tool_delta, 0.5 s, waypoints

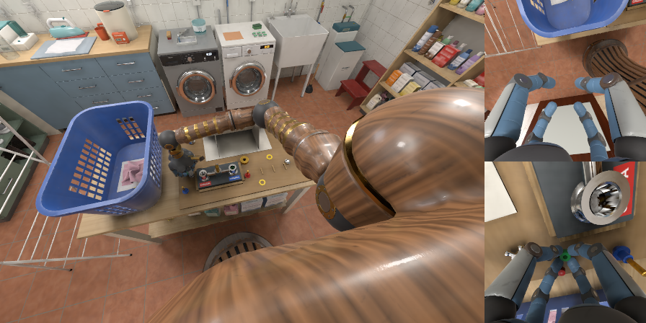R -305 813 432, 0 100 0, -73 0 -68, 20, tips 0 -20 179, 21 0 179, 0 19 180, -19 0 180. L -585 340 17, 0 100 0, 67 0 74, 60, tips 0 40 178, 40 0 178, 0 -40 179, -40 0 178. Base. Head -28 58. Camera 1646, 0 85 52, 100 0 0

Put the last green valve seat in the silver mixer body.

R500500492500500500483t500508495i488500493m500488493r512500493 L500501500501500501501t500501501i500500501m500500501r500500501 B500500500
